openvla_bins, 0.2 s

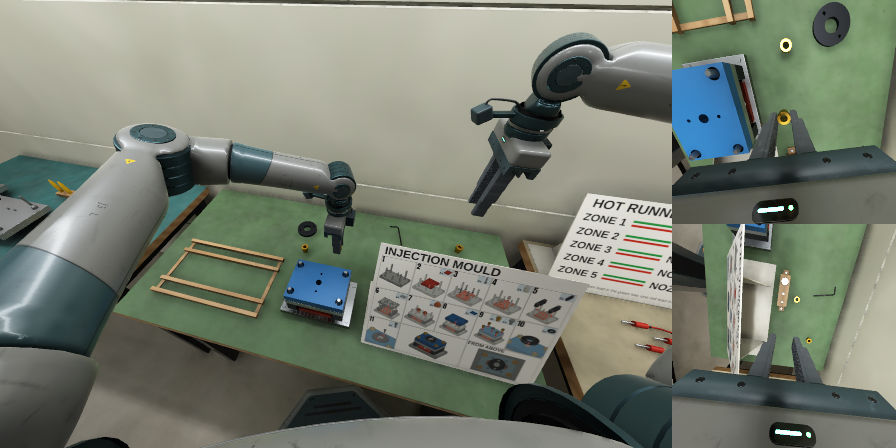R 319 -44 504, 0 67 74, 24 -72 65, 30. L 7 70 715, 0 66 75, 24 -73 64, 24. Base. Camera 1543, 0 -67 -74

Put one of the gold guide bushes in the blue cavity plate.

128 128 128 128 128 128 61 134 131 91 128 128 128 2 128 128 128
